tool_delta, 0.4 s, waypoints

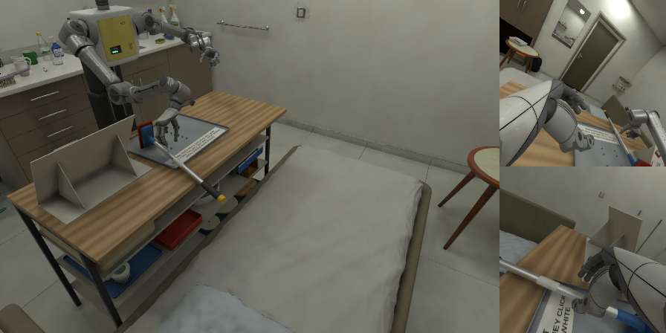R -365 699 1185, 8 97 -23, -66 -12 -74, 44, tips 14 21 134, 25 81 135, 7 81 136, -11 44 71. L -251 510 1770, -34 34 -88, -93 0 36, 52, tips 13 -17 134, 25 -85 135, 6 -84 135, -11 -43 71. Base. Camera 1630, 0 58 81, 100 0 0

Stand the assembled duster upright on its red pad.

R506510565498498500500t500499500i500500500m500500499r500500499 L500501500500500500500t500500500i500500500m500500500r500500500 B500500500
